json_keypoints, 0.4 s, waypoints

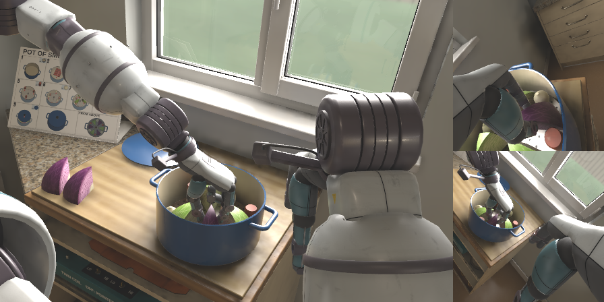R 450 -453 295, 1 0 -100, 92 39 1, 119, tips 21 -14 152, 30 130 154, 6 130 154. L 607 -218 107, 0 0 -100, -54 84 0, 11, tips 21 -36 153, 23 -77 155, 9 -56 79. Base. Camera -23 -551 672, 79 39 -48, 48 -87 9
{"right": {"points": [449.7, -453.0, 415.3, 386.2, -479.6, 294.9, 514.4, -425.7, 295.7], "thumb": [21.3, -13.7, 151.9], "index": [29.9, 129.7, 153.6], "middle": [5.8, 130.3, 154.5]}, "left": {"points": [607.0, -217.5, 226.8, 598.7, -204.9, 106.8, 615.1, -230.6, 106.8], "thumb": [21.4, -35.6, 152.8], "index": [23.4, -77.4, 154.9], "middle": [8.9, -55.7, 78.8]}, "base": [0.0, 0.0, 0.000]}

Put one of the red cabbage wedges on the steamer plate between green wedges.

{"right": {"points": [449.5, -453.0, 415.2, 386.1, -479.6, 294.8, 514.2, -425.7, 295.6], "thumb": [21.2, -13.5, 151.9], "index": [30.0, 129.5, 153.6], "middle": [5.7, 130.2, 154.5]}, "left": {"points": [606.8, -217.3, 227.3, 597.2, -202.7, 107.3, 616.3, -232.5, 107.3], "thumb": [21.1, -31.0, 152.8], "index": [23.4, -81.2, 155.1], "middle": [8.9, -54.4, 78.8]}, "base": [-0.1, 0.0, 0.000]}
